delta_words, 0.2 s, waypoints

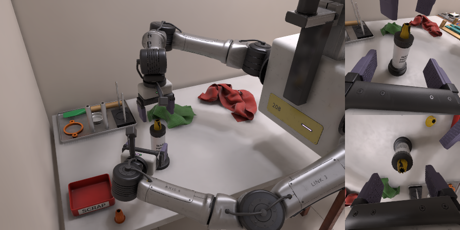R -48 521 737, 3 100 -5, -89 0 -45, 84. L -71 586 644, 25 19 95, 97 1 -25, 94. Base. Camera 742, 0 58 81, 100 -1 0

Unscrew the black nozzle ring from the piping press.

R right 2 down 23 near 1 tipaway 2 tipleft 1 close 18 L right 7 down 37 away 24 tipaway 3 tipright 1 close 22 B500500500
